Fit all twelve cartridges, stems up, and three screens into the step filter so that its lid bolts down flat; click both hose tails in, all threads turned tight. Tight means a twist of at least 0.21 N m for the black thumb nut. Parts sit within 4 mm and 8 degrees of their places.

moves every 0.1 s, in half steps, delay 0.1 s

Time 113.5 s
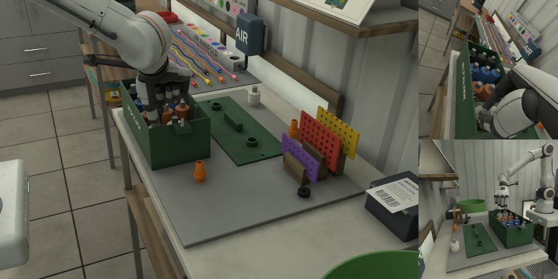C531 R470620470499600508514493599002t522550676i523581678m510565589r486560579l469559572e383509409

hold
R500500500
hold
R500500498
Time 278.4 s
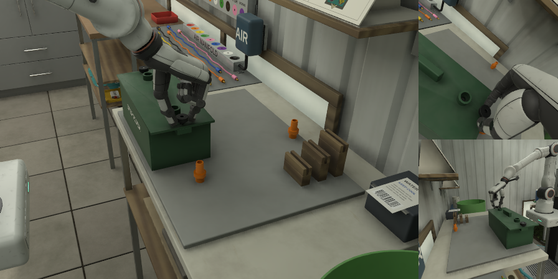C531 R485612461500600500588500547013t521543677i522591678m510564590r486559581l469559574e370508406

Rt484503500i514497500r500500503l501500503
Rt482508500i516492500m500500502
Rt489510500i511491500m500500502r500500502
Rt498510500i503491499m500500502l500500501
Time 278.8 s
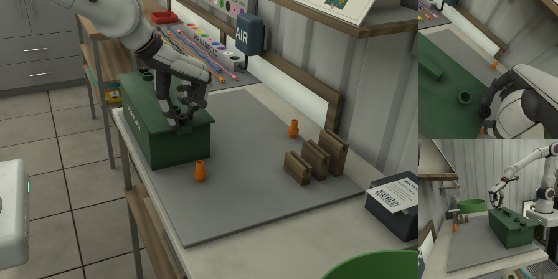C531 R485613461500600500588500547011t505544677i536590679m509563594r486559585l469558577e370508406

Rt506511499i496490498m500500502r500499501l500499501
Rt509511499i493488497
Rt509506500i494491498r500500501l501500501
Rt510505499i495492497m500500501
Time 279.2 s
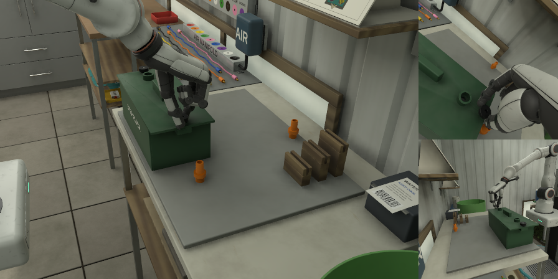C531 R485612461500600500588500547000t504554677i539583679m509563597r486558587l469557578e370508406

Rt511504499i495492497r500500501
Rt512505498i494493496l500500501
Rt512505498i492492496
Rt513506497i492492496
